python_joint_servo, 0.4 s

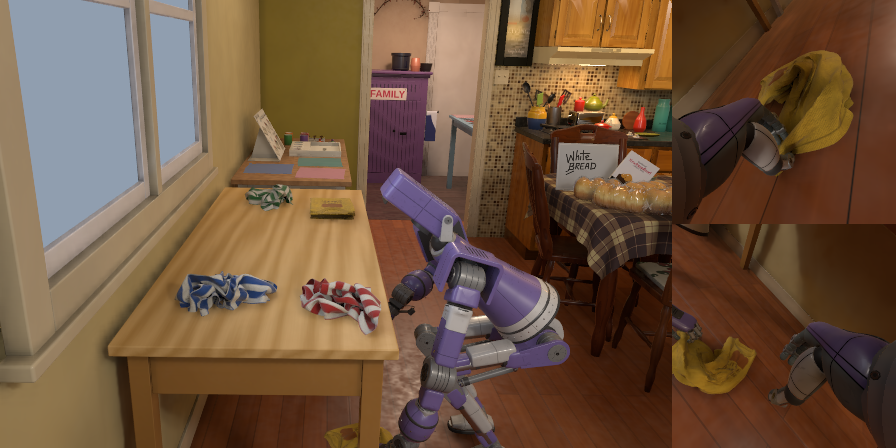R joints 25 50 -30 138 3 -58 38, 386 -155 343, 0 0 -100, 94 34 0, 51, tips 15 13 124, 21 80 126, 4 80 126, -13 81 122. L joints 63 21 -90 34 38 19 8, 387 155 15, 1 -2 -100, -70 72 -2, 23, tips 16 -32 122, 21 -69 125, 4 -71 124, -13 -68 122. Torso joints 5. Base. Camera 616 1784 1450, -3 -95 -30, -100 2 2
right.servo_j([0.436, 0.876, -0.520, 2.408, 0.058, -1.014, 0.671])
right.gripper.move(0.051)
right.move_thumb(0.015, 0.013, 0.124)
right.move_index(0.021, 0.080, 0.126)
right.move_middle(0.004, 0.080, 0.126)
right.move_ring(-0.013, 0.081, 0.122)
left.servo_j([1.103, 0.369, -1.564, 0.587, 0.668, 0.323, 0.140])
left.gripper.move(0.023)
left.move_thumb(0.016, -0.032, 0.122)
left.move_index(0.021, -0.069, 0.125)
left.move_middle(0.004, -0.071, 0.124)
left.move_ring(-0.013, -0.068, 0.122)
torso.move(0.005)
base.move(0.000, 0.000, 0.000)

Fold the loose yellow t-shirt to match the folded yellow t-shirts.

right.gripper.move(0.052)
right.move_thumb(0.015, 0.014, 0.124)
right.move_index(0.021, 0.080, 0.125)
left.servo_j([1.102, 0.362, -1.570, 0.571, 0.666, 0.326, 0.146])
left.gripper.move(0.004)
left.move_thumb(0.016, -0.042, 0.120)
left.move_index(0.021, -0.059, 0.123)
left.move_middle(0.004, -0.064, 0.124)
left.move_ring(-0.013, -0.063, 0.122)
